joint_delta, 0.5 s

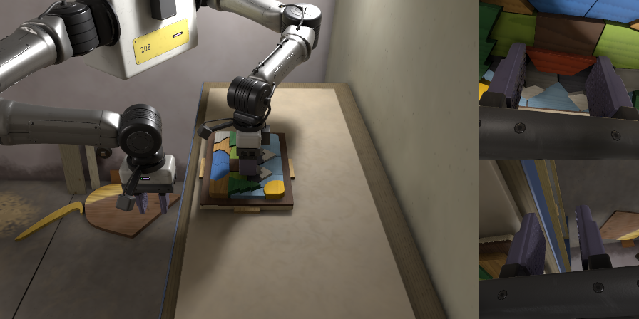R joints 96 74 -106 119 -94 80 -80, 421 -380 84, 0 0 -100, -81 -59 0, 32. L joints 84 -2 -96 82 86 -83 -60, 472 -130 58, -1 0 -100, -58 81 0, 59. Torso joints 414. Base. Camera 915 -758 653, -47 64 -61, 80 60 0

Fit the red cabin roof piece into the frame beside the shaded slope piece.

L503500501502500497502515 B500500500
